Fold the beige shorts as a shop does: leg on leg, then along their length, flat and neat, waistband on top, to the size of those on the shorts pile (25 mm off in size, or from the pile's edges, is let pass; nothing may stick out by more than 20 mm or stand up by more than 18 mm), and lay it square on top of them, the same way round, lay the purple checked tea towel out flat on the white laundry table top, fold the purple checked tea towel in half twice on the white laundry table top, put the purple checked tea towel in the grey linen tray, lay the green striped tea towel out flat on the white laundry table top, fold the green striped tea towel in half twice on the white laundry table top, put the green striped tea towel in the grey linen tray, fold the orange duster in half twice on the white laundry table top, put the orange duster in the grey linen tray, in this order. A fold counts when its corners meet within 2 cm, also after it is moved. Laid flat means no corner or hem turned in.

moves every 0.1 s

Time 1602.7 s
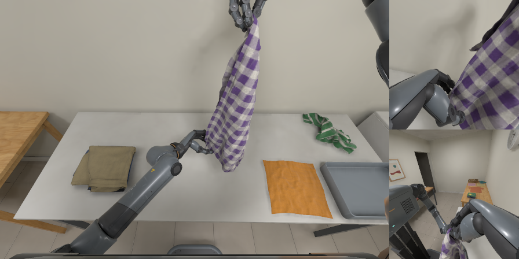C552 R529536352498576435400500502000t514543623i524550625m506553626r487548621e582530307 L517646347591542498498500400051t517487624i527420625m506419625r484420621e426622246 E500552

hold
hold
hold
hold
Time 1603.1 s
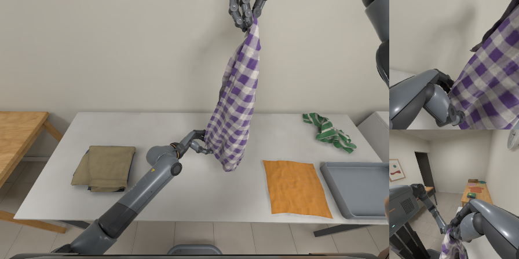C552 R529536352498576435400500502000t514543623i524550625m506553626r487548621e582530307 L517646347591542498498500400051t517487624i527420625m506419625r484420621e426622246 E500552

hold
hold
hold
hold
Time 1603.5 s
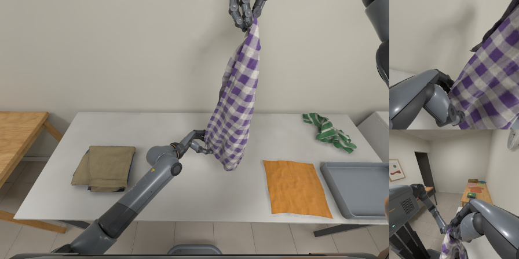C552 R529536352498576435400500502000t514543623i524550625m506553626r487548621e582530307 L517646347591542498498500400051t517487624i527420625m506419625r484420621e426622246 E500552

hold
hold
hold
hold
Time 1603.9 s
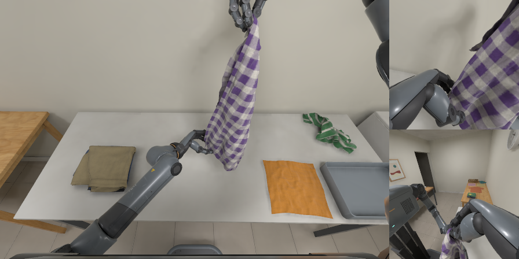C552 R529536352498576435400500502000t514543623i524550625m506553626r487548621e582530307 L517646347591542498498500400051t517487624i527420625m506419625r484420621e426622246 E500552

hold
hold
hold
hold
hold
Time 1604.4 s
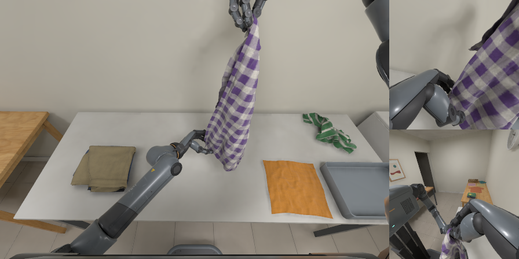C552 R529536352498576435400500502000t514543623i524550625m506553626r487548621e582530307 L517646347591542498498500400051t517487624i527420625m506419625r484420621e426622246 E500552

Lt500497500i500503500m500503500r500503500
Lt500495499m500502499r501506500
Lt500497500m500503500r500503500
Lt500495499i500503499m500502499r500506500
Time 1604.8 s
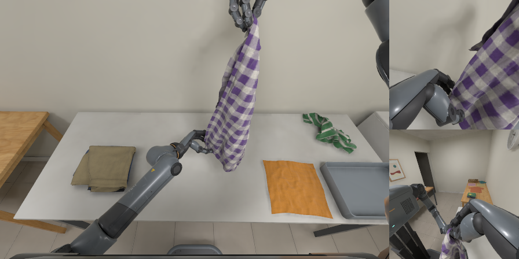C552 R529536352498576435400500502000t514543623i524550625m506553626r487548621e582530307 L517646347591542498498500400045t517483623i526422625m506422625r485424621e426622246 E500552

Lt501491499i500505499m500504499
Lt500500501i500501500m500501500r500502500
Lt500496500i500504500m500502500r500503500
Lt499503501i500500501r500498500
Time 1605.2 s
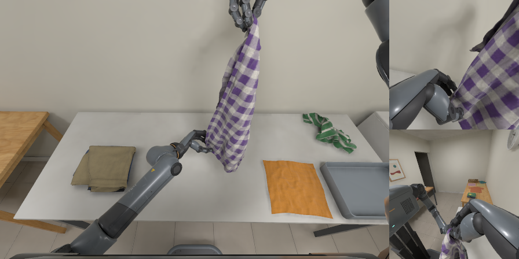C552 R529536352498576435400500502000t514543623i524550625m506553626r487548621e582530307 L517646347591542498498500400037t517479624i526426625m506424624r485428621e426622246 E500552

Lt500498500i500503500m500503500r500501500
Li500501500m500501500r500503500
Lt500493499i500504499m500501500r500505500
Lt500499500i500501500r500502500
Lt500495499i500503500m500501500r500503500
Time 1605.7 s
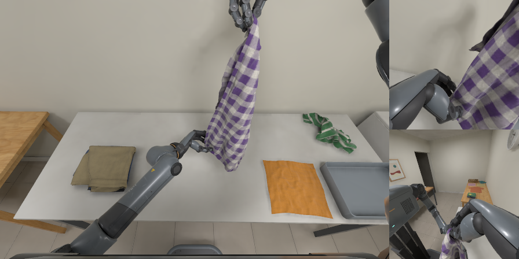C552 R529536352498576435400500502000t514543623i524550625m506553626r487548621e582530307 L517646347591542498498500400031t517475623i526429624m506426624r485431621e426622246 E500552

Lt500500501m500502500r500500499
Lm500504500r500500499
Lt500497500i500502500m500501500r500502500
Lt501490498i500506499m500503500r500504501
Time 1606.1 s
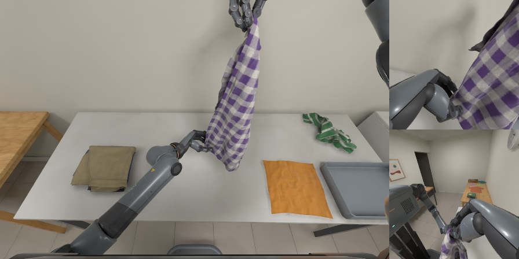C552 R529536352498576435400500502000t514543623i524550625m506553626r487548621e582530307 L517646347591542498498500400028t517475624i526431625m506429624r485431620e426622246 E500552

Lt500498499i500503500m500504500r500502501
Lt500501500
Lt500501500m500499500r500502500
Lt500493499i500503499m500500499r500503500
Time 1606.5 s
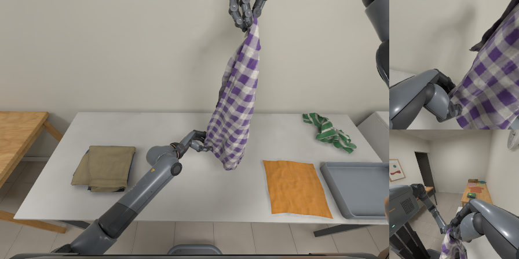C552 R529536352498576435400500502000t514543623i524550625m506553626r487548621e582530307 L517646347591542498498500400022t517472623i525434624m506432624r486434621e426622246 E500552

Lt500498500i500502500m500504500r500502500
Lt500496499i500503499m500503500r500503500
Lt500503501i500500501m500500501r500500499
Li500499500m500499500r500501500
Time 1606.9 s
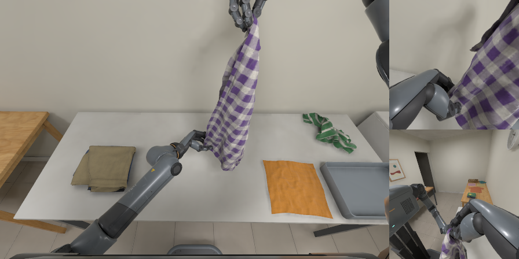C552 R529536352498576435400500502000t514543623i524550625m506553626r487548621e582530307 L517646347591542498498500400015t517467622i525437624m506434624r486437621e426622246 E500552

Lt500495499i500503500m500502500r500502500
Lt500501500i500501500r500499500
Lt500497500i500502500m500501500r500503500
Lt501493498i500504499m500502499
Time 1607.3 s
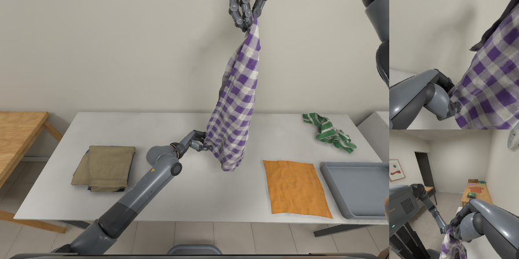C552 R529536352498576435400500502000t514543623i524550625m506553626r487548621e582530307 L517646347591542498498500400014t517467623i525438624m506436624r486438621e426622246 E500552

Lt500500501i500502500m500504500r500501500
Lt500497500i500502500m500502500r500503500
Lt499504502i500499501r500499500
Lt500499501i500502501m500504501r500502500
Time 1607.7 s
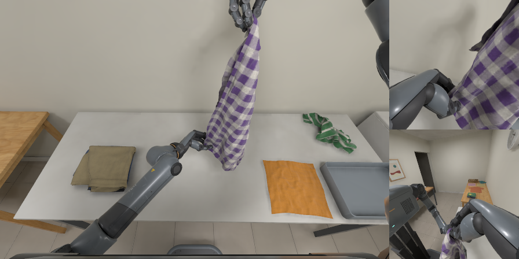C552 R529536352498576435400500502000t514543623i524550625m506553626r487548621e582530307 L517646347591542498498500400009t517465623i525440624m506438624r486441621e426622246 E500552

Lt500494498i500503499m500502499r500503500
Lt502484495i499509497m500505499r500505500
Lt502482493i499510496m500505497r500505500
Lt502485494i499509497m500505498
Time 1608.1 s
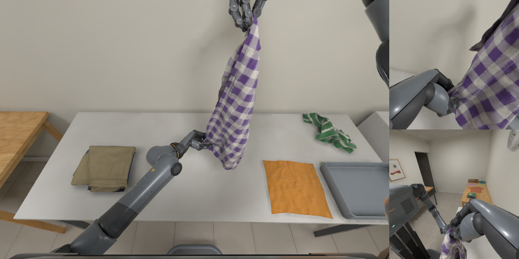C552 R529536352498576435400500502000t514543623i524550625m506553626r487548621e582530307 L517646347591542498498500400000t518458621i524444624m506442623r487444621e426622246 E500552

Lt502481491i499513495m500506498
Lt503480491r500501500
hold
Li499514494m500505498r500501500
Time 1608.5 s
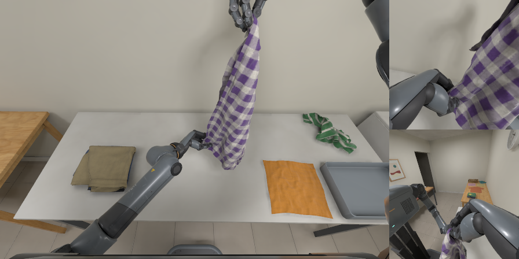C552 R529536352498576435400500502000t514543623i524550625m506553626r487548621e582530307 L517646347591542498498500400000t517457621i524443624m506444623r487446621e426622246 E500552

Lt503480490i499515494r500501500
Lm500506498
hold
Lr500501500
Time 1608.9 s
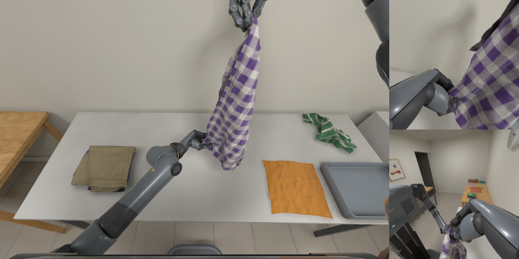C552 R529536352498576435400500502000t514543623i524550625m506553626r487548621e582530307 L517646347591542498498500400000t517457621i524443624m506444623r487447621e426622246 E500552

Lt503479490
hold
Li499516494
Lm500506497
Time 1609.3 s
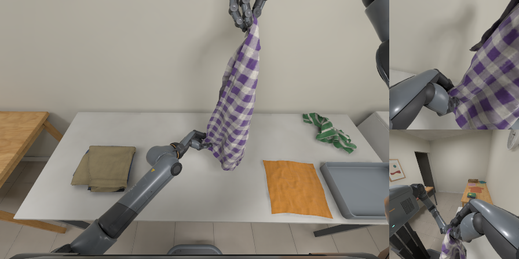C552 R529536352498576435400500502000t514543623i524550625m506553626r487548621e582530307 L517646347591542498498500400000t517456621i524443624m506444624r487448621e426622246 E500552

hold
Lr500501500
Lt503478490
hold
hold
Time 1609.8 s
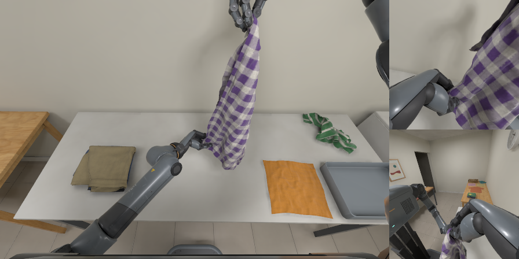C552 R529536352498576435400500502000t514543623i524550625m506553626r487548621e582530307 L517646347591542498498500400000t517456622i524443625m506444624r487449621e426622246 E500552

Li499517493m500507497
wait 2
R503500499500502500500 L496498500t503478489
R507501499500505500500 L491496501500500501500r500501500
R513502498500509500500 L485493502500500502500
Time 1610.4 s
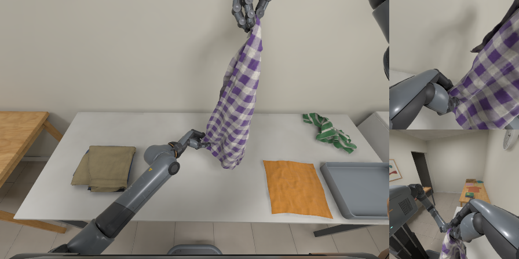C552 R531536352496576435400500505000t514543623i524550625m506553626r487548621e585531306 L515645348590543498498500400000t517456622i524443625m506444624r487449621e425622246 E500552

R516503497500511500500 L482490503500500502500
R516503497499512500500 L481489502500500502500
R515504498499512500500 L480489502500500503500
R514506499500513500500 L479489503500500503500
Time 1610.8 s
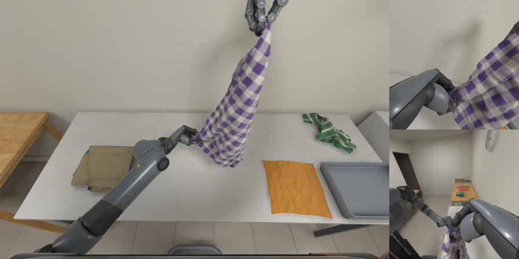C552 R538538351483576437403500525000t514543623i524550625m506553626r487548621e595533300 L505640349588547499498500400000t517456622i524443625m506444624r487450621e418620246 E500552

R514506499500513500500 L479489503500500502500
R514507498499512501500 L480489503500500502500
R513507498499512501500 L481489502500500502500
R513507499499512500500 L481489502500500502500
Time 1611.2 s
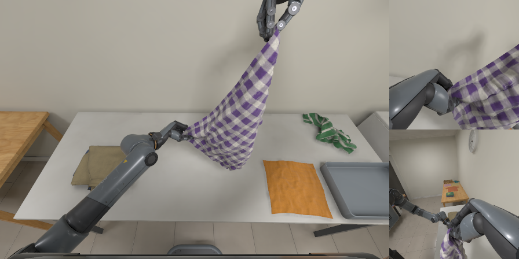C552 R543541350471575440410500543000t514543623i524550625m506552626r487548621e605535292 L496635350587549499499500400000t517456622i524443625m506444624r487450621e412617247 E500552

R513508499500512500500t506529486 L480489502500500503500
R512509499500513500500 L480489502
R512509500499513500500e515497480 L481489502500500502500
R512510500499512500500 L481489502500500503500
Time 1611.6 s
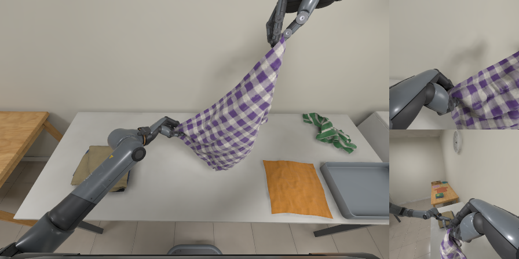C552 R548545351460575446420500560000t514543623i524551625m506552626r487548621e613535283 L488631351585553499499500400000t517456622i524443625m506444624r487450621e405613247 E500552

R512511500500512501500 L480489502500500503500
R511512500500512501500 L481489501500501502500
R511513500499512500500 L481489501500500502500
R511514500499512500500 L481488502500500503500
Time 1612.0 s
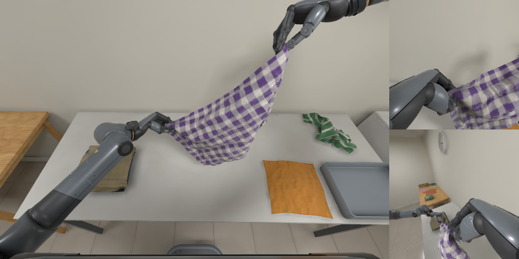C552 R552550351452574453430500572000t514542624i524551625m506552626r487548621e618534274 L480627352583555499498500400000t517456622i524443625m506444624r487450621e399609247 E500552

R510515501500513501500 L480488502500500503500
R509516501500512501500 L481488502500500502500e485486501
R508517501499512500500 L482488502500500502500
R507518501499512500500 L482487502500500503500
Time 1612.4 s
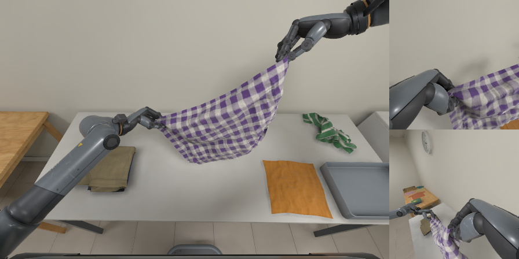C552 R557558352442573464447500585000t514542624i524551625m506552626r487548621e622533265 L471621353581559499498500400000t517456622i524443625m506444624r487450621e393603247 E500552

R506519501500513500500 L482486502500500503500
R504520501500513500500 L483485502500500502500
R503521501500512501500 L484484502500500502500
R503523502500512501500 L483483503500500503500
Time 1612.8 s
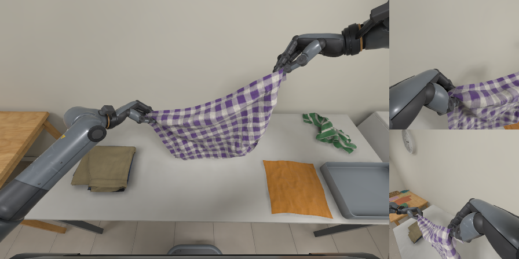C552 R558568353436572475464500593000t515542624i524551625m506552626r487548621e623532257 L463614354578562499499500400000t517456622i524443625m506444624r487450621e388598248 E500552

R502525503500512501500 L483482504500500504500
R502528503500512500500 L484480505500500504500
R502531504500513500500 L485478506500500504500
R502532504500513501500 L485477506500500504500
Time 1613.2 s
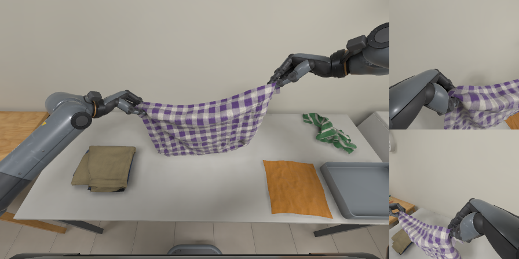C552 R559580355431572488482500598000t515542624i524551625m506552626r487548621e624531253 L456606356574567499499500400000t517456622i524443625m506444624r487450621e384592250 E500552

R501533504500512501500 L485478505500500503500
R501531504500511500500 L487479505500500503500
R501526503500510500500 L489481504
R500521502500508501500 L491485504500500502500
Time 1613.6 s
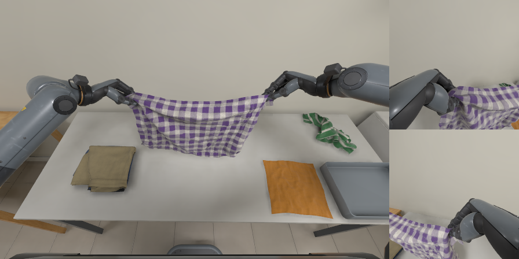C552 R559593357430571499498500600000t515542624i524551625m506552626r487548621e625533252 L450597358572570499499500400000t517456622i524443625m506444624r487450621e382587252 E500552

R500514501500505501500 L494490503
R500507501 L497495501
hold
hold
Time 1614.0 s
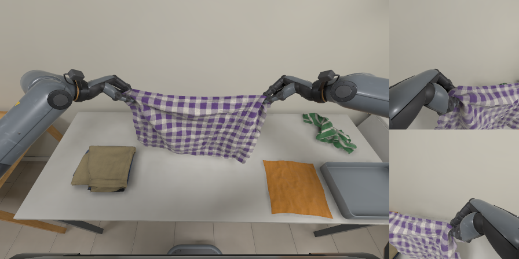C552 R559596357429571501501500600000t515542624i524551625m506552626r487548621e625534253 L449595359571571499499500400000t517456622i524443625m506444624r487450621e381585253 E500552

R501500499
hold
hold
R500500500
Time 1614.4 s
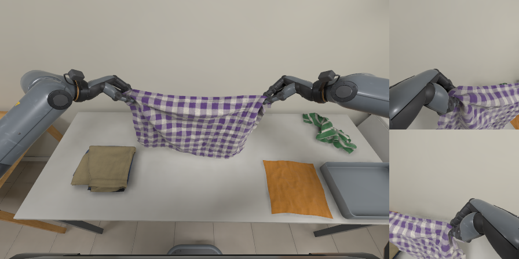C552 R559596357429571501501500600000t515542624i524551625m506552626r487548621e625534253 L449595359571571499499500400000t517456622i524443625m506444624r487450621e381585253 E500552

hold
hold
hold
hold
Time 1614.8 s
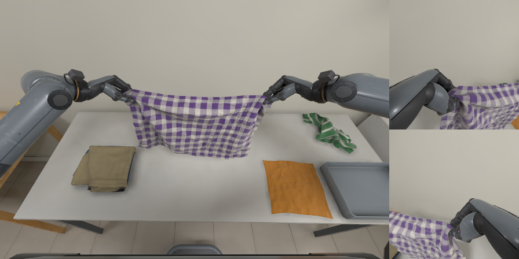C552 R559596357429571501501500600000t515542624i524551625m506552626r487548621e625534253 L449595359571571499499500400000t517456622i524443625m506444624r487450621e381585253 E500552

hold
hold
hold
hold
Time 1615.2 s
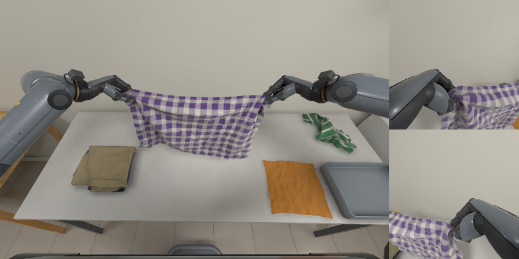C552 R559596357429571501501500600000t515542624i524551625m506552626r487548621e625534253 L449595359571571499499500400000t517456622i524443625m506444624r487450621e381585253 E500552

hold
hold
hold
hold
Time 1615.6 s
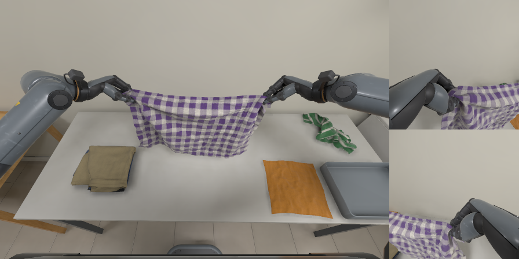C552 R559596357429571501501500600000t515542624i524551625m506552626r487548621e625534253 L449595359571571499499500400000t517456622i524443625m506444624r487450621e381585253 E500552

hold
hold
hold
hold
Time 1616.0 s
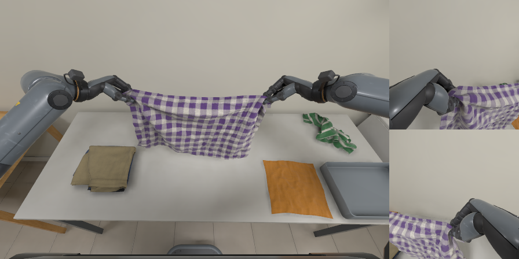C552 R559596357429571501501500600000t515542624i524551625m506552626r487548621e625534253 L449595359571571499499500400000t517456622i524443625m506444624r487450621e381585253 E500552

hold
hold
hold
hold
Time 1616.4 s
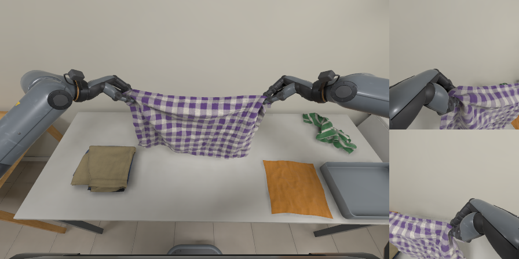C552 R559596357429571501501500600000t515542624i524551625m506552626r487548621e625534253 L449595359571571499499500400000t517456622i524443625m506444624r487450621e381585253 E500552

hold
hold
hold
hold
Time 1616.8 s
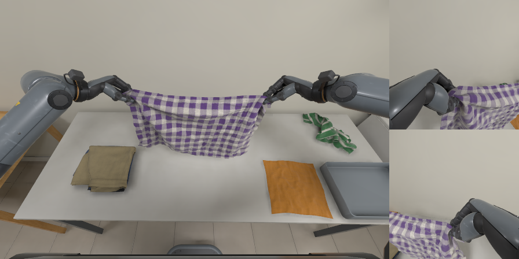C552 R559596357429571501501500600000t515542624i524551625m506552626r487548621e625534253 L449595359571571499499500400000t517456622i524443625m506444624r487450621e381585253 E500552

hold
hold
hold
hold
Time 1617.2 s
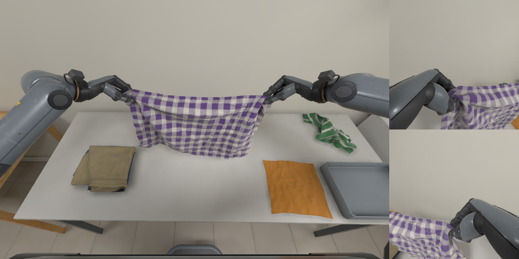C552 R559596357429571501501500600000t515542624i524551625m506552626r487548621e625534253 L449595359571571499499500400000t517456622i524443625m506444624r487450621e381585253 E500552

hold
hold
hold
R500498505 L500498505
